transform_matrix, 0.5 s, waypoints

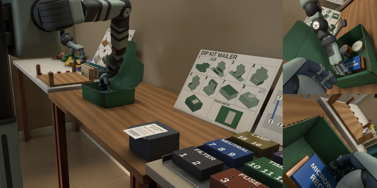R 431 116 840, 0 0 -100, 3 100 0, 55, tips 12 2 104, 18 71 106, 4 70 106, -11 70 102. L 357 258 981, 8 -11 -99, -57 81 -13, 20, tips 13 -23 104, 17 -55 105, 3 -56 106, -11 -56 102. Base. Camera -296 -1170 1198, 58 78 -25, 80 -60 0
right matrix: -0.999 0.035 0.005 0.431 0.035 0.999 0.005 0.116 -0.005 0.005 -1.000 0.840; gripper: 0.055; thumb: 0.012 0.002 0.104; index: 0.018 0.071 0.106; middle: 0.004 0.070 0.106; ring: -0.011 0.070 0.102
left matrix: -0.815 -0.574 0.078 0.357 -0.580 0.808 -0.106 0.258 -0.002 -0.132 -0.991 0.981; gripper: 0.020; thumb: 0.013 -0.023 0.104; index: 0.017 -0.055 0.105; middle: 0.003 -0.056 0.106; ring: -0.011 -0.056 0.102
base: 0.000 0.000 0.000

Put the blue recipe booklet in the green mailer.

right matrix: -0.999 0.034 0.005 0.431 0.034 0.999 0.005 0.116 -0.005 0.005 -1.000 0.840; gripper: 0.070; thumb: 0.013 -0.005 0.104; index: 0.018 0.081 0.106; middle: 0.004 0.081 0.106; ring: -0.011 0.081 0.102
left thumb: 0.013 -0.023 0.105; middle: 0.004 -0.057 0.105
